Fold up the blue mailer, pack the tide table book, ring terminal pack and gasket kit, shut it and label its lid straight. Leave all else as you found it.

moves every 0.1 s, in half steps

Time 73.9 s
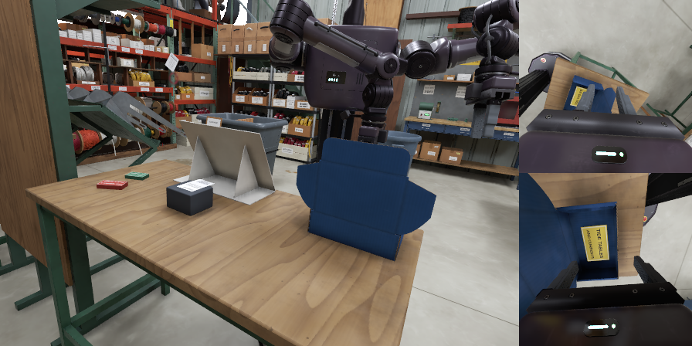C518 R586556467500600499552501585104e518461461 L637525427496598480480480404040e698457484

R508386547e504400526
R508386547e503406532
R506410540e500436526
R502454522
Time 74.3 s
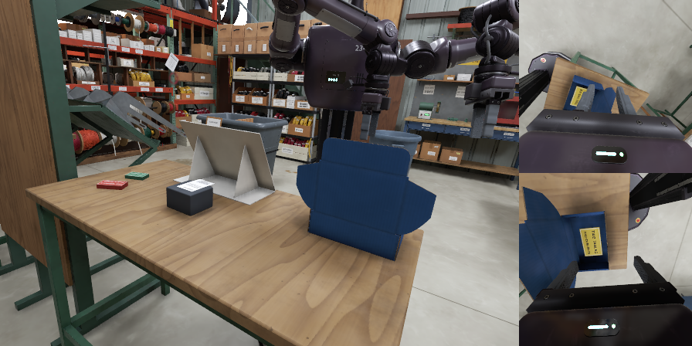C518 R587535475500600499552501585104e518442467 L637525427496598480480480404040e698457484

hold
hold
hold
hold
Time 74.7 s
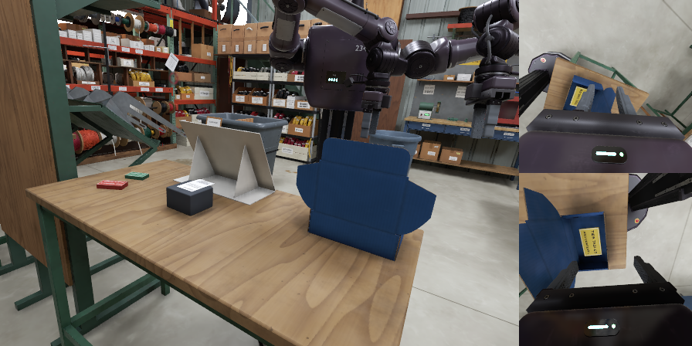C518 R587535475500600500552500585104e518441467 L637525426496598480480480404040e698457484

hold
R499498506 L496496504
hold
hold
R498500502
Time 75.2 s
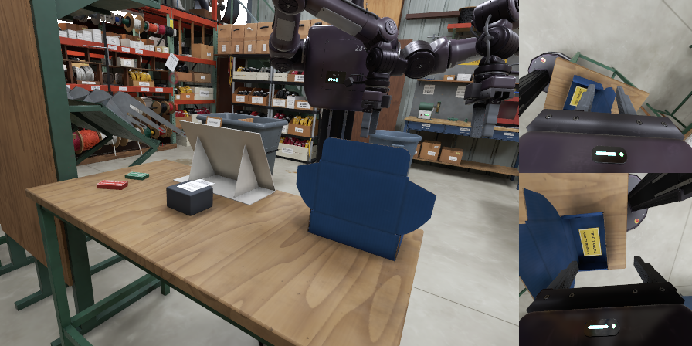C518 R587535475500600500552500585104e518441467 L637525426496598480480480404040e698457484

hold
L498498504
B500496497
B499489491
B499481484
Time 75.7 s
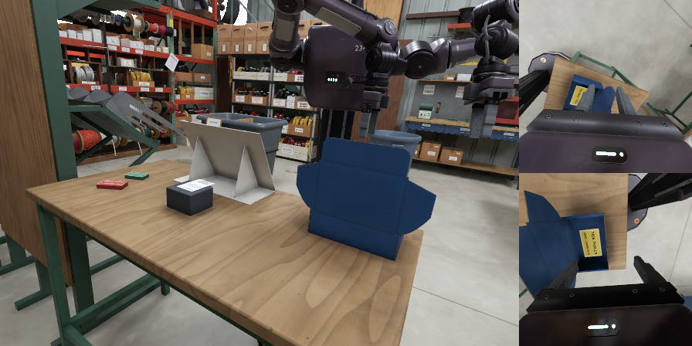C518 R586535475500600500553500585104e515442469 L635525426495598480479480404040e695457483

B498473478
B497465471
B496458465
B496452460
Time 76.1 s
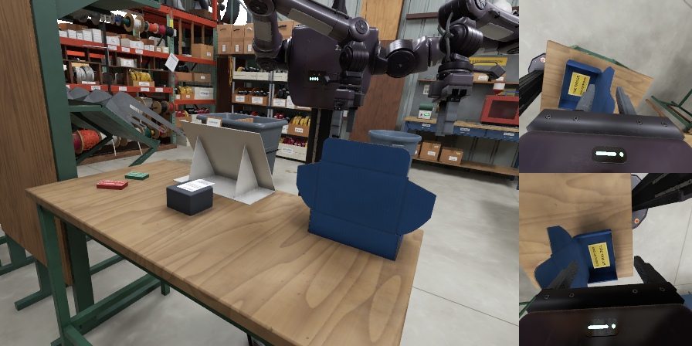C518 R565535480500600500560500580104e494442479 L610525426494598481471480406040e676456477

B496446456
B495441452
B494437448
B493434445
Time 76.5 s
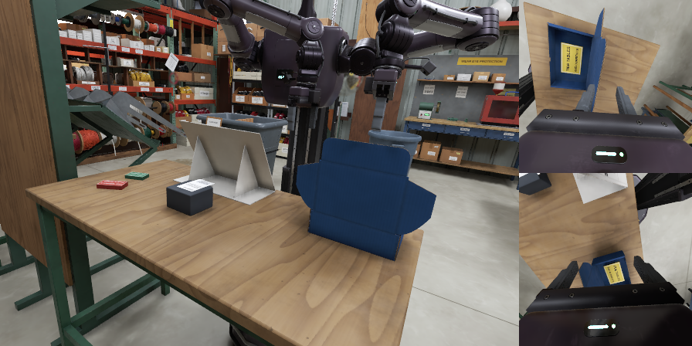C518 R533535490500600500571500570104e462442500 L569525431491598482458480412040e642457473

R499498506500500500500 B493432443
B492430442
B492430442
B493432443
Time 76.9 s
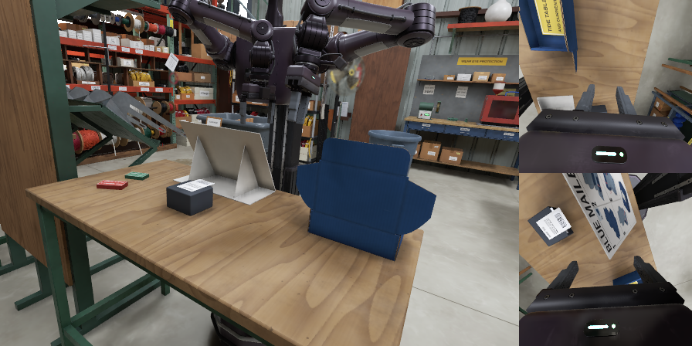C518 R500535507500600500581500558104e429442531 L526525443489598483445480419040e600457473

B493433444
B493435446
B494439450
B495444453
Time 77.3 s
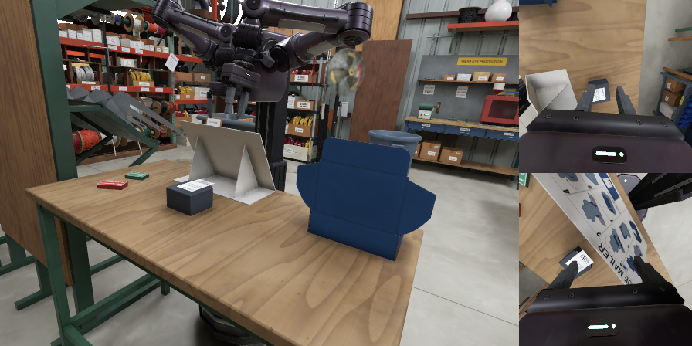C518 R464535534500600500591500542104e403442566 L479525466486598486431480431040e562457480

B495449457
B496455463
B497461468
B498469474
